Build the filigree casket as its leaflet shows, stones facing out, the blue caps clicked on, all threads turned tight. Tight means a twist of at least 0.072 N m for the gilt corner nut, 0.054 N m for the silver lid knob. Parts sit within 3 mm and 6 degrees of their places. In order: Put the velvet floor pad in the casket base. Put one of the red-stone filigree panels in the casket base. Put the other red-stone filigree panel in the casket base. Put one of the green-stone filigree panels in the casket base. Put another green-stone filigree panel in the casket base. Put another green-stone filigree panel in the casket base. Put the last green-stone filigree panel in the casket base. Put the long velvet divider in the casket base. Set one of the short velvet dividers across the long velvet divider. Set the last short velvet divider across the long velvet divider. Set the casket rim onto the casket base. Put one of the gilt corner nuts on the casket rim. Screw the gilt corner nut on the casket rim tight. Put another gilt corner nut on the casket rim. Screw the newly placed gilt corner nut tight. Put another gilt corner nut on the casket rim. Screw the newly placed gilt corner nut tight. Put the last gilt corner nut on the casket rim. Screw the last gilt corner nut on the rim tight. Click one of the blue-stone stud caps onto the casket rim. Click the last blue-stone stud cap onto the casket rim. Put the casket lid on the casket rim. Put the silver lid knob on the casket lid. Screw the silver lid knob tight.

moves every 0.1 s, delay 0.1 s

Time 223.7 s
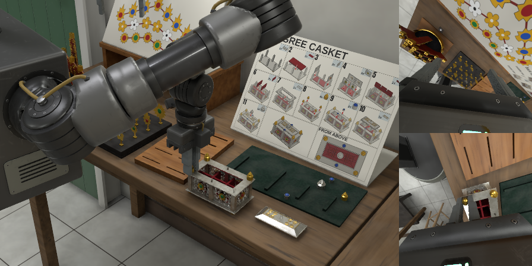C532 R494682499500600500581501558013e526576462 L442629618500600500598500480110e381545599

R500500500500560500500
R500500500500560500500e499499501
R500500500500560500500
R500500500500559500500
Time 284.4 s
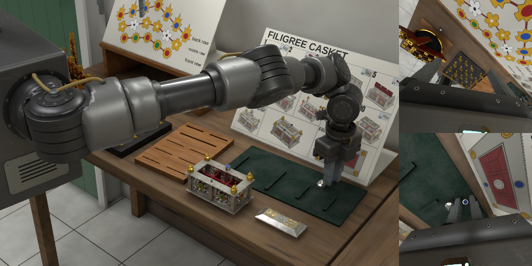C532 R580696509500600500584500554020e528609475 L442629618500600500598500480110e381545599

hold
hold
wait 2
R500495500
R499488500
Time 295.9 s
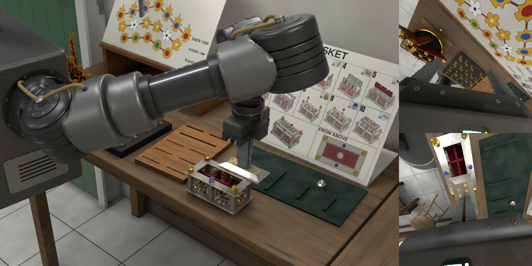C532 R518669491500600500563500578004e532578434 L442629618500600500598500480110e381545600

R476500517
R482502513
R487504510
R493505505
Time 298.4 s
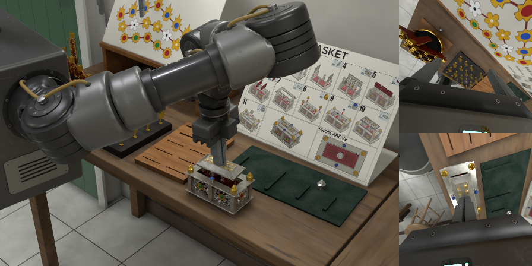C532 R510674495510599506562489578004e531579445 L442629618500600500598500480110e381545599

R500505500
R500505500
R500505500
R500505500
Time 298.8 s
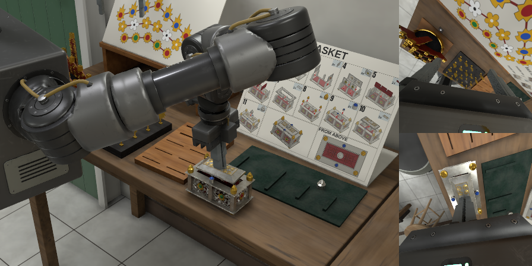C532 R511676496510599506562489578004e532581445 L442629618500600500598500480110e381545599

R499504500
R498502500
R497500500
R497499500
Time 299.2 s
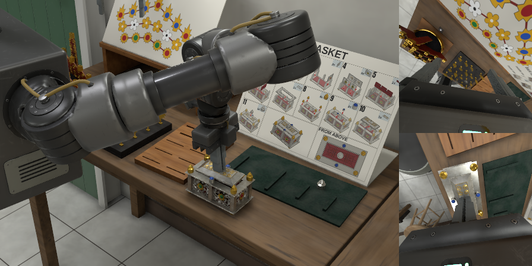C532 R510677496510599505562489578004e532582446 L442629618500600500598500480110e381545599

R498499500500500501500
R498500501499500502500
R498501501499500504500
R498501501498500504500
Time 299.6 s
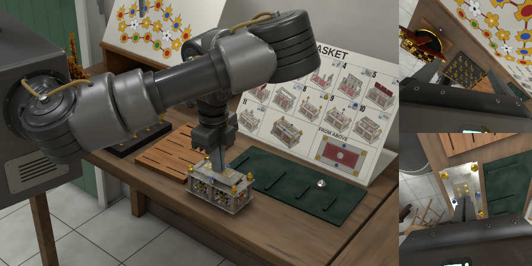C532 R510677496508600504562491578004e532582446 L443629618500600500598500480110e381545599

R499502501498500504500
R499502501498500504500
R498502501499500505500
R498501501499500504500
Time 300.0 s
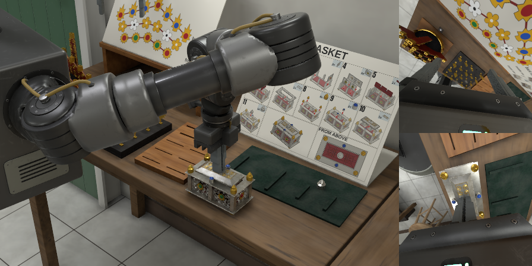C532 R510678496504600501563497578004e533583446 L443629618500600500598500480110e381545599

R498502501499500503500
R498504501
R498504501
R498502501500499501500
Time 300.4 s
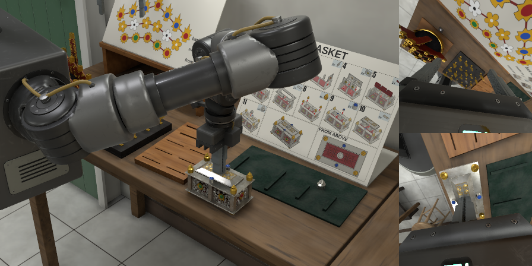C532 R510679496501600500563499578004e533584446 L443629618500600500598500480110e381545599

R499499500500500501500
hold
hold
hold
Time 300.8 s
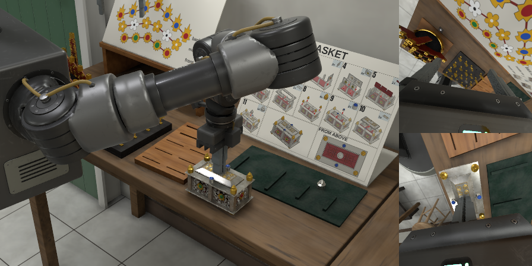C532 R510679496500600500563500578004e533584446 L443629618500600500598500480110e381545599

hold
hold
R498500501500499501515
hold
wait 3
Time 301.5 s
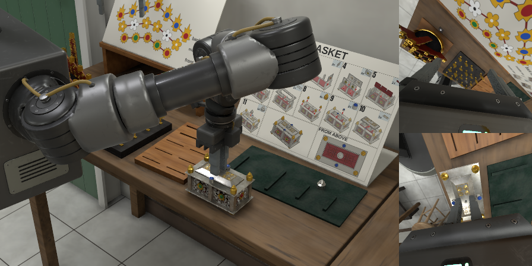C532 R510679496500600500562500578019e533584446 L442629618500600500598500480110e381545599

hold
R500496499500500500510
R500492500
R503488501500501500500
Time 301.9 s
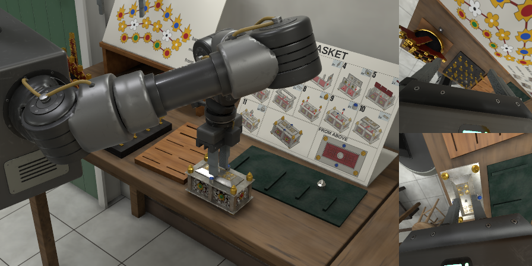C532 R510677496500600500562500578029e533583445 L442629618500600500598500480110e381545599

R508487501
R516491501500501500500
R523496502500502500500
R532500503500502500500
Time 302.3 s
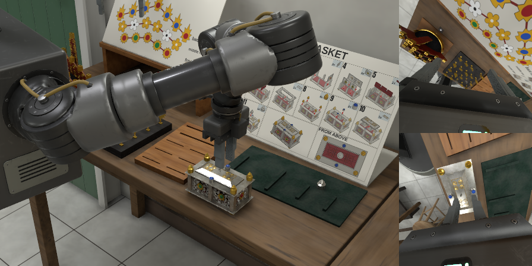C532 R516674497499600500564500577029e532581442 L442629618500600500598500480110e381545599

R539500504500502500500
R547500506500503499500
R554500507500504499500
R559500507500504499500e500503509
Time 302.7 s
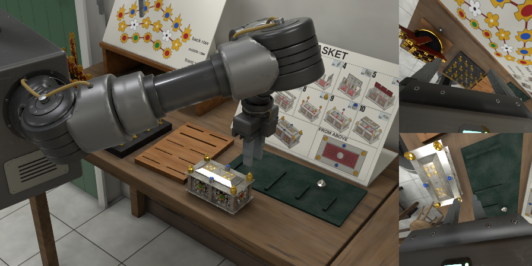C532 R535674499499600500567500574029e533583442 L442629618500600500598500480110e381545599

R560500507500504500500e499502516
R556501506500504499500e498503520
R550503506500504499500
R541509505500503499500
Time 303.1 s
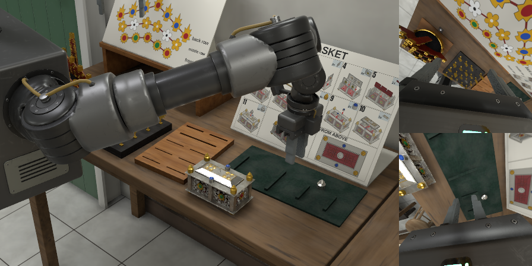C532 R559674502499600500571501570029e532585450 L442629618500600500598500480110e381545599

R534517504500502499500
R525527503500502499500
R518531503
R510526502
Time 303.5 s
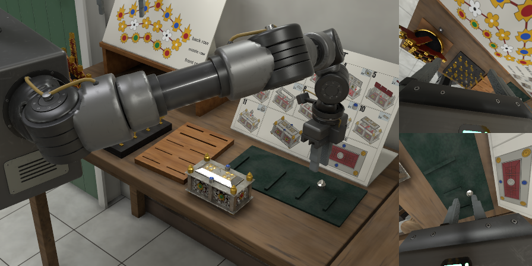C532 R571686503499600500573501568029e532594458 L443629618500600500598500480110e381545599

R504517501
R501507500
R500502500
hold
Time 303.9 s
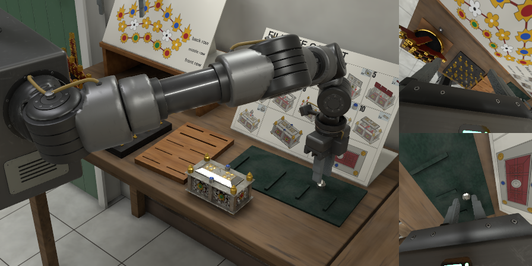C532 R572689503500600500573500568029e533597460 L442629618500600500598500480110e381545599

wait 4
R500504500
R501508500
R502511499
R501512499
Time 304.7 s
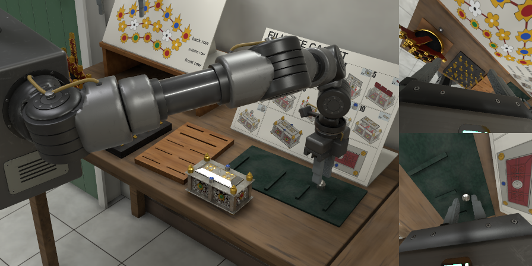C532 R572691503500600500573500568029e533599460 L442629618500600500598500480110e381545599

R500511500
R500509501
R500505500
hold
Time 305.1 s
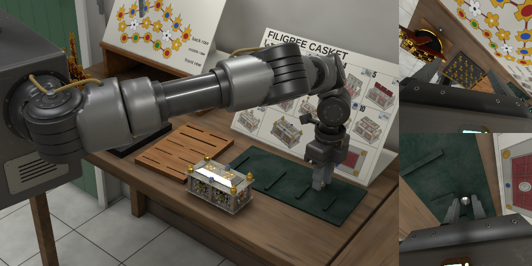C532 R573695503500600500573500568029e533602461 L442629618500600500598500480110e381545599

hold
R500500500500500500472
hold
hold
hold
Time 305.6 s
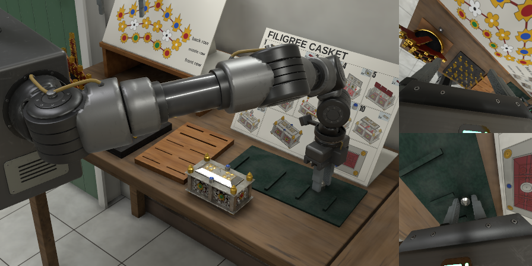C532 R573695503500600500573500568019e533602461 L442629618500600500598500480110e381545599

hold
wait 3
R500495500
R499488500
R496476499500498500500
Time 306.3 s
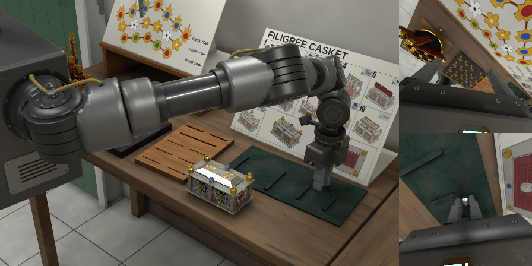C532 R573693503500600500573500568019e533600460 L443629618500600500598500480110e381545599

R491466499500496500500
R484460498500492500500
R477459497500488500500
R468465496500483501500
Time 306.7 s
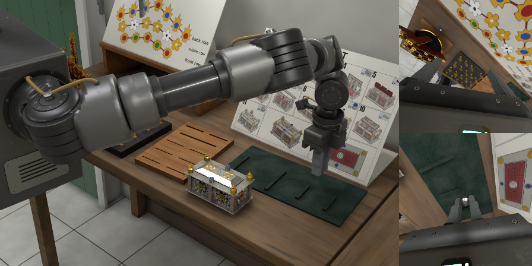C532 R568680503501600500567500574019e532588454 L442629618500600500598500480110e381545599

R461474495500479501500
R453486494499474501500
R445494494499470501500
R441499493500468501500
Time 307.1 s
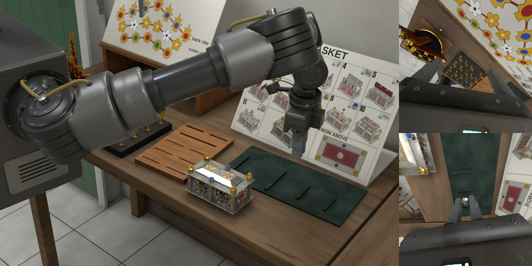C532 R550670500500600500539500592019e531579445 L442629618500600500598500480110e381545599

R439500493500467501500
R443500493500469501500
R449501494500473501500
R458501496500478501500
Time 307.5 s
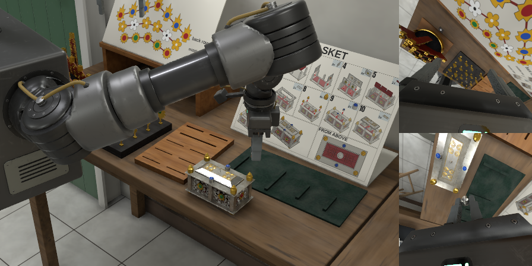C532 R526670497501600500494500600019e530576441 L442628618500600500598500480110e381545599

R465501496499481501500e496493508
R474502497499486501500e497494508
R481504498500490501500
R489506499500494500500
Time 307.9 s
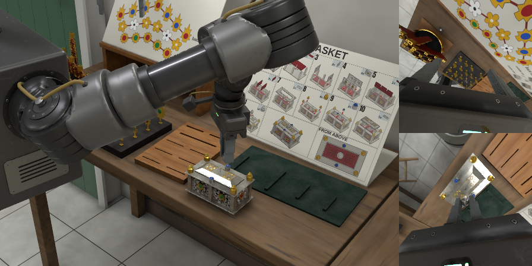C532 R511671496500600500468500595019e529574444 L442629618500600500598500480110e381545599

R496505499500497500500
R499503500
hold
hold
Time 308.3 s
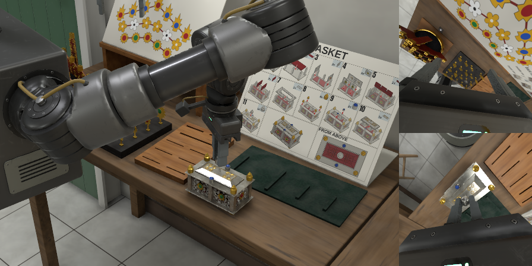C532 R510673496500600500465500594019e530575445 L443629618500600500598500480110e381545600

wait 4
R500501500
R500503500
R500504500
R500504500
